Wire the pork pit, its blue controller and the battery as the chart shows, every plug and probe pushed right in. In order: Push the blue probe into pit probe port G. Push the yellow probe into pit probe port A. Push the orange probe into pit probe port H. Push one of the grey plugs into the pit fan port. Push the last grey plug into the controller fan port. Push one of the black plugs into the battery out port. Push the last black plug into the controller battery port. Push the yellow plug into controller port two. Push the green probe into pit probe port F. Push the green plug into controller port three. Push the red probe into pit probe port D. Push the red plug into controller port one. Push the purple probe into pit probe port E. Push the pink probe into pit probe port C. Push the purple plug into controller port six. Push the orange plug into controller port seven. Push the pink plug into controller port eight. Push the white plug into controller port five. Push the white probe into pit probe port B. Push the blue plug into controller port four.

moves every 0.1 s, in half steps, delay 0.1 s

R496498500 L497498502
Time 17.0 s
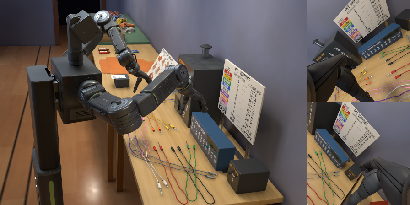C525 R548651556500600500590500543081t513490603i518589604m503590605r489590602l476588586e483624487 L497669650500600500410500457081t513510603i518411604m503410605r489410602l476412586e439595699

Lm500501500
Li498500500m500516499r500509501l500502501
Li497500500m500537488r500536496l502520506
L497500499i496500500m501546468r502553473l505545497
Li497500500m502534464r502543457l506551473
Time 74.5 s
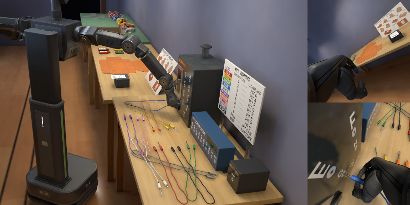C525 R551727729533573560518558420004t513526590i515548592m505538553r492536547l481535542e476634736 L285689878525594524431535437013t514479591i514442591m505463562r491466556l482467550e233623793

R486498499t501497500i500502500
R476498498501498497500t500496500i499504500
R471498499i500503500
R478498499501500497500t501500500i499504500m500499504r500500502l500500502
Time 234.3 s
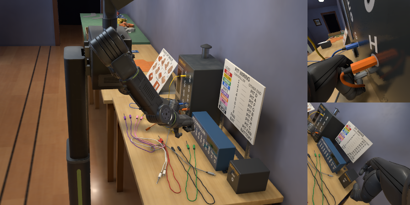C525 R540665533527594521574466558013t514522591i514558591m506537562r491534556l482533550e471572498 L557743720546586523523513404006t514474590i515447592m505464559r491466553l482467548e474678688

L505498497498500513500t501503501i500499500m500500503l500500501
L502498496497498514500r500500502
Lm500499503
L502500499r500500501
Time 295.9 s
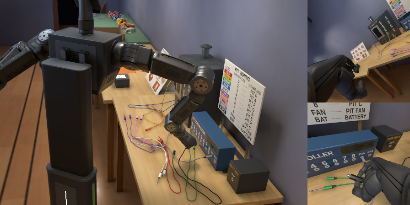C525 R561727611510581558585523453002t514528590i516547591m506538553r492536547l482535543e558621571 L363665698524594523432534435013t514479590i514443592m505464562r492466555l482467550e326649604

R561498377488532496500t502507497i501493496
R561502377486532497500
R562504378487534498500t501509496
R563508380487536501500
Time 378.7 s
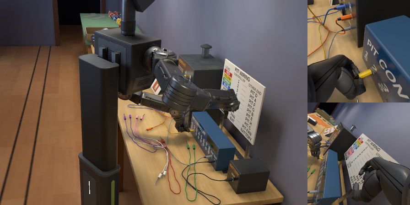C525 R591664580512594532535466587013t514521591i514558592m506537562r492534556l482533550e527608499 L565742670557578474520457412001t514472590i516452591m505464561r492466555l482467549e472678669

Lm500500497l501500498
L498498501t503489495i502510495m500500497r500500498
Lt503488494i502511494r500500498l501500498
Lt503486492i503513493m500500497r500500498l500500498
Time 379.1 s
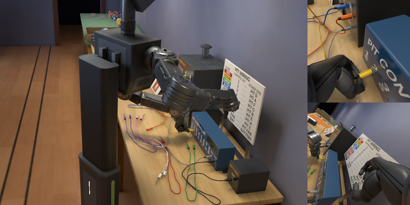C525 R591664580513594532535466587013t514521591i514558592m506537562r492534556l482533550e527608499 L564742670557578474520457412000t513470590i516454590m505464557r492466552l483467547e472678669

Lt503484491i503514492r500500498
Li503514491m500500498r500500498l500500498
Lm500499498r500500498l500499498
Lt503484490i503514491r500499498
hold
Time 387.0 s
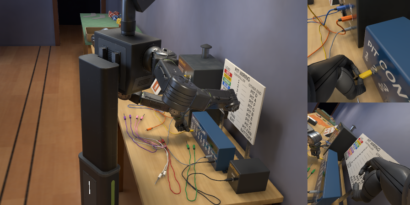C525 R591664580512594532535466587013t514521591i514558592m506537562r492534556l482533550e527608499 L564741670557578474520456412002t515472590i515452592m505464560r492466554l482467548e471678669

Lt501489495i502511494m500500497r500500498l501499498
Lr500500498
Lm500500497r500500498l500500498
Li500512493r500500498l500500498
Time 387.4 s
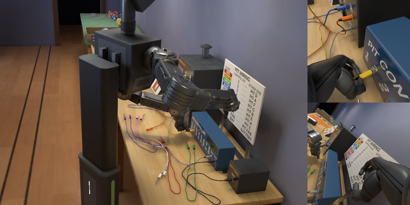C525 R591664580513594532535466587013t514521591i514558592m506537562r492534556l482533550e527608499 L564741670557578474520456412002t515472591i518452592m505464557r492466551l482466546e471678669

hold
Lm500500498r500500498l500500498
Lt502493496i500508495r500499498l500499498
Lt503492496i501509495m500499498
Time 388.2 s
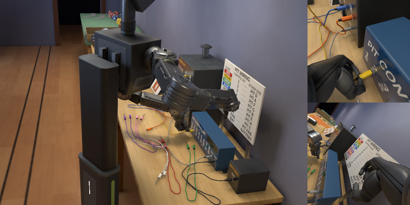C525 R591664580513594532535466587013t514521591i514558592m506537562r492534556l482533550e527608499 L564741670557578474520456412002t514472590i515453592m505462553r492465548l482465543e471678669

L503500501492500498500t502493497i501507496r500499499
L507502500476500496500t502490495i501510494
L508504502463500492500t502489494i502511493
L509504504456500489500t503488493i503512492
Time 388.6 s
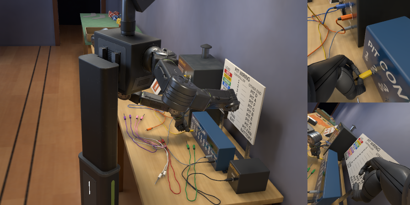C525 R591664580513594532535466587013t514521591i514558592m506537562r492534556l482533550e527608499 L565741670557576468519450416002t514472590i515452592m505462553r492464547l482465543e471678670

L509502504453500489500t503486492i503514491
L509500504453500489500t504484492i504515491
L509498504t504484491i503515490
L512498504496500498500
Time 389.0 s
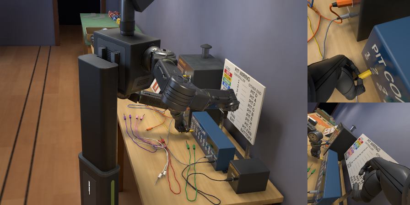C525 R591664580513594532535466587013t514521591i514558592m506537562r492534556l482533550e527608499 L565741670561562451516429431002t513472590i515453592m505462553r492464547l482465543e469678673

L511498503524500504500
L513496502540500508500
L512496500546500510500
L514496501548500510500
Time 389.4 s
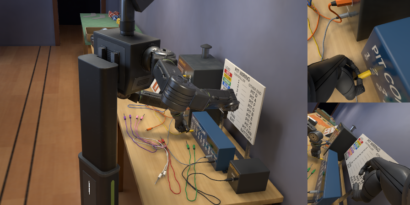C525 R591664580513594532535466587013t514521591i514558592m506537562r492534556l482533550e527608499 L565741670560568458517438424002t513472589i516452592m505462553r492464547l482465543e471678670

L513496502540500508500
L513498502526500505500
hold
hold
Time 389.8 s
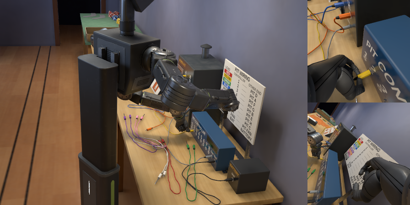C525 R591664580513594532535466587013t514521591i514558592m506537562r492534556l482533550e527608499 L565742670556578473520455413002t513472589i516452592m505462553r492464547l482465543e473678668

hold
hold
L511498503492500498500
L510498501478502495500t506485493i503516490
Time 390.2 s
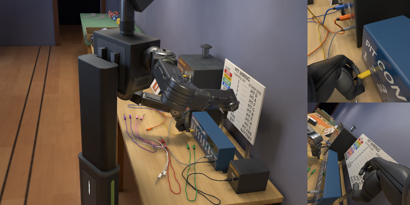C525 R591664580513594532535466587013t514521591i514558592m506537562r492534556l482533550e527608499 L565742670556578473520456413002t513472589i516452592m505462553r492464547l482465543e473678668

L510498501463502490500
L508498502455502488500
L508498502451500488500
L508498502451500488500
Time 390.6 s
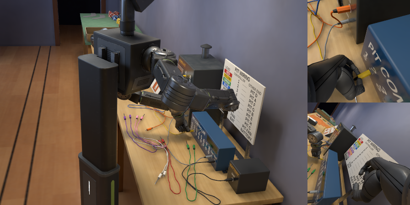C525 R591664580513594532535466587013t514521591i514558592m506537562r492534556l482533550e527608499 L566741670560567457517437425002t513472589i515452592m505462553r492464547l482465543e470678670

L508496502
L507496500496502498500
L507496500524500504500
L507496500541500510500
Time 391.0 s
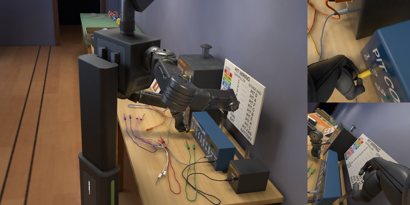C525 R591664580513594532535466587013t514521591i514558592m506537562r492534556l482533550e527608499 L566741670562562451515430430002t513472589i515452592m505462553r492464547l482465543e469678671

L507498500547500511500
L505498501548500510500
L505498501
L505498501504500500500
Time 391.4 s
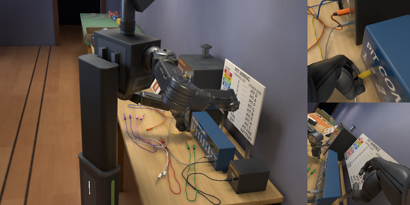C525 R591664580513594532535466587013t514521591i514558592m506537562r492534556l482533550e527608499 L566741670557575468518450415002t514472590i515452592m505462553r492464547l482465543e472678668

L505498501485500495500
hold
L505498501489500497500
hold
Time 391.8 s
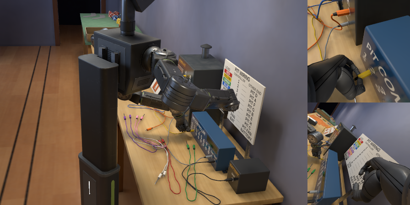C525 R591664580513594532535466587013t514521591i514558592m506537562r492534556l482533550e527608499 L566741670559572464518445419002t514472590i515452592m505462553r492464547l482465543e471678668

Lt506484492
L503498501
hold
hold
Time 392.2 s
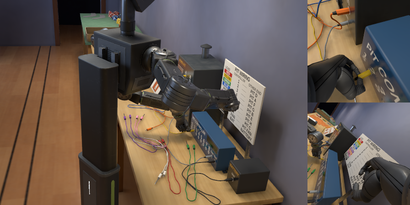C525 R591664580513594532535466587013t514521591i514558592m506537562r492534556l482533550e527608499 L566741670559572463518444419002t514472590i515452592m505462553r492464547l482465543e471678668

L504500502499500498500
L504500502486500497500
L504500502470500493500
L504500502459500490500
L505500504459500490500
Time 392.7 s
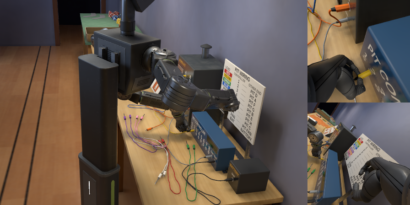C525 R591664580513594532535466587013t514521591i514558592m506537562r492534556l482533550e527608499 L566741670561565454516434427002t514472590i515452592m505462553r492464547l482465543e470678670

L505498504482500494500
L505498501508500502500
L504498500519500505500
hold
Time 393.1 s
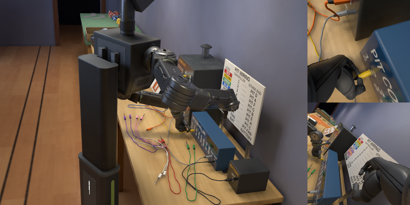C525 R591664580513594532535466587013t514521591i514558592m506537562r492534556l482533550e527608499 L566741670561563452515431429002t514472590i515452592m505462553r492464547l482465543e470678670

L505498501
hold
hold
L501500502t503492497i502509495
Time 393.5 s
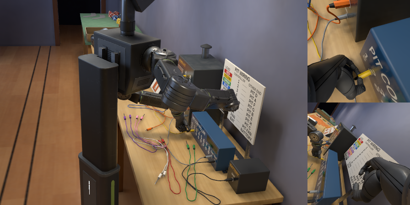C525 R591664580513594532535466587013t514521591i514558592m506537562r492534556l482533550e527608499 L566741670561564454516433427002t514472589i515452592m505462553r492464547l482465543e470678670

L503498501t501500500i500501500
Lt500501500i500499500
L502498499t500502500i499498500
L497500499t500502500
L493498500t500503500i500498499
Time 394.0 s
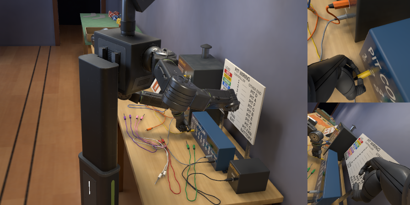C525 R592665580512594532535466587013t514521591i514558592m506537562r492534556l482533550e527608499 L567741670561564454516433427005t514473590i515450593m505462553r492464547l482465543e470678670

L491498501t499504500i499494499m500501504r500501503l500500502
Lt500502501i499493499m500500505l500501502
Li499497500m500500505r500502506l500502505
Lm500500505l500501503
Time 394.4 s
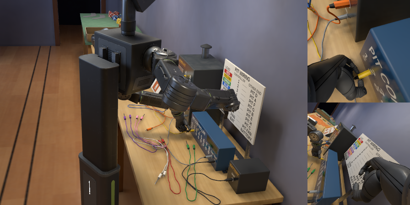C525 R591664580513594532535466587013t514521591i514558592m506537562r492534556l482533550e527608499 L566741670561564454516433427011t514477590i514443591m505463557r492465549l482466545e469679670

Li500501500m500501504r500500503
Lm500501503r500500502l501500501
R495492503499500503500 L493494504502504499500m500500502r500500502l501500503
R490484511499502510500 L486484508507508496500l501501502
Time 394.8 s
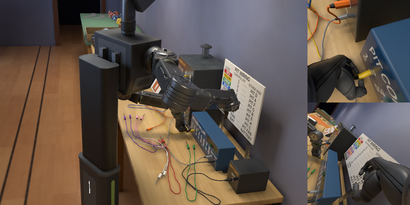C525 R591664580512594532535466587013t514521591i514558592m506537562r492534556l482533550e527608499 L566741670561565454516433427010t514477590i514444592m505464561r492466554l482467548e469679670

R485482525498504520500 L470464520516518495500l500500502
R479490543497506530500 L455442534528530492500
R478504553497508534500 L439422549537540492500t500501500
R482518551497508530500 L427410556541546491500e407486582
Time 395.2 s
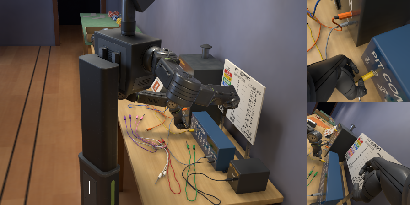C525 R589663584502595530541472587013t514521591i514558592m506537562r492534556l482533550e534601501 L561735674558568454505441419010t514477591i514444592m505463562r492466555l482467550e460679676

R490520537498506520500 L420402560541548491500t500502500i500499500e403474591
R494514520499504510500 L418400562540548489500e401462595
L415398561539548488500i500498500
L415398561541548487500i500499500
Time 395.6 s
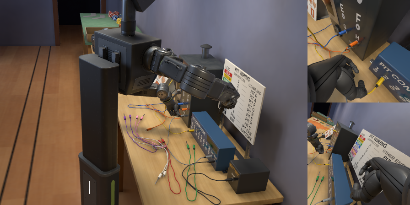C525 R588666590492595529547478586013t514521591i514558592m506537562r492534556l482533550e541598503 L549719684550576457480462410013t514478590i514443592m505463562r492466555l482467550e444674691

L414400562540548485500
L413402565540548485500
L411404566540548485500
L410404564541550487500
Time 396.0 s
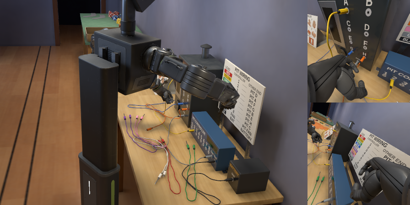C525 R587666590492595529547478586013t514521591i514558592m506537562r492534556l482533550e541598503 L535703695545581463454486412013t514478590i514442592m505463562r492466555l482467550e427662704

L408408565541550487500e392362565
L406410564544552487500
L403414564546552491500
L403414564549552491500
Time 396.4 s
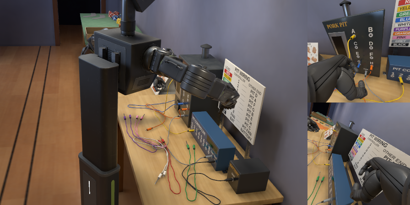C525 R587666590492595529547478586013t514521591i514558592m506537562r492534556l482533550e541598503 L520689706542586472431510428013t514478590i514442592m505463562r492466555l482467550e409639713

L404414561551550495500
L403412559551546499500
L405412555553540503500
L409414551553532506500
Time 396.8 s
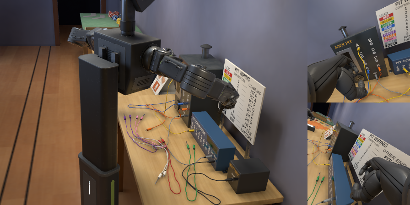C525 R587666590492595529547478586013t514521591i514558592m506537562r492534556l482533550e541598503 L504675716537592487415528455013t514478590i514442592m505463562r492466555l482467550e397611712

L420426542545526505500
L436444530536520506500
R499500498 L458466519524514504500
hold
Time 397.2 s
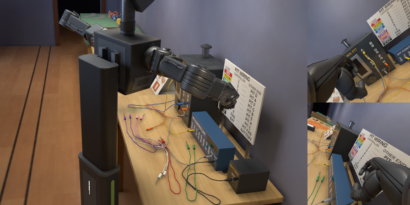C525 R587666590492595529547478586013t514521591i514558592m506537562r492534556l482533550e541598503 L492664724534594505409534476013t514478590i514442592m505463562r492466555l482467550e391593706

hold
L497500502501500502500
L498500501
hold
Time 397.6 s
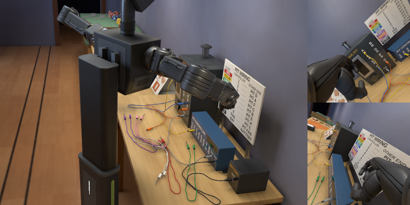C525 R587666590492595529547478586013t514521591i514558592m506537562r492534556l482533550e541598503 L490662725533594508408534479013t514478590i514442592m505463562r492466555l482467550e391592705

hold
hold
B499506500
B498516500
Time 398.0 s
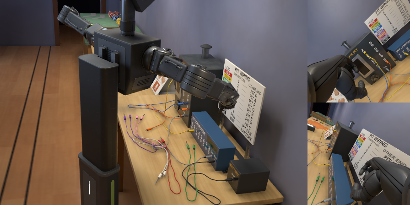C525 R587666590492595529547478586013t514521591i514558592m506537562r492534556l482533550e541598503 L490662725533594508408534478013t514478590i514442592m505463562r492466555l482467550e391591705

B496528500
B495538500
B494548500
B493555499
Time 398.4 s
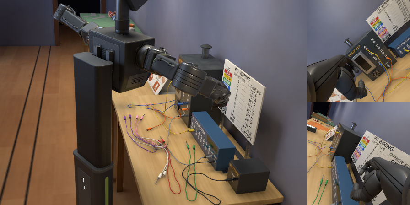C525 R575666600492595529547478586013t514521591i514558592m506537562r492534556l482533550e529598513 L478662735533594508408534478013t514478590i514442592m505463562r492466555l482467550e379591715

B492559499
B492561500
B492561500
B492559500
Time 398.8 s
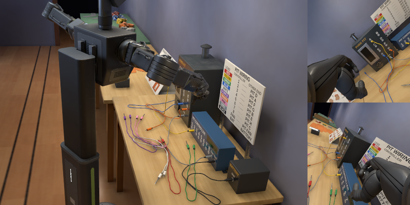C525 R555666616492595529547478585013t514521591i514558592m506537562r492534556l482533550e509598529 L458662751533594508408534479013t514478590i514442592m505463562r492466555l482467550e359591731

B493554500
B494547500
B495537499
B496527500
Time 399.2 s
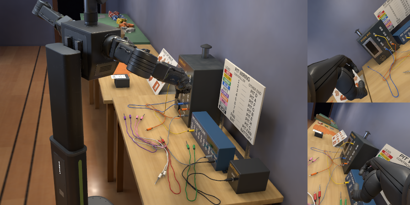C525 R538665630492595529547478586013t514521591i514558592m506537562r492534556l482533550e493598542 L441663765533594507408534479013t514478590i514442592m505463562r492466555l482467550e344591744

B498515500
hold
hold
hold
